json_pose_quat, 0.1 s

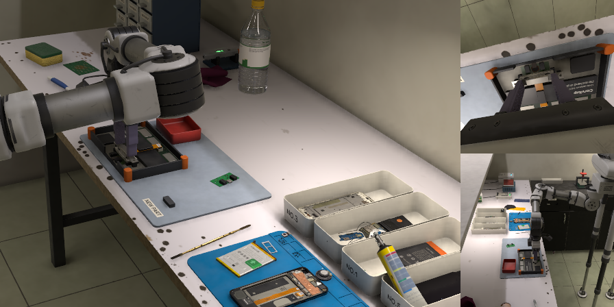R 626 317 842, 0 -1 -100, -10 99 -1, 52. Camera 205 -1070 1596, 38 80 -47, 91 -41 5
{"arm": {"position": [0.626, 0.317, 0.842], "rotation": [0.001, 0.051, -0.999, 0.004], "gripper": 0.052}}

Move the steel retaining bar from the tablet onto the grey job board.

{"arm": {"position": [0.626, 0.317, 0.838], "rotation": [0.001, 0.046, -0.999, 0.003]}}
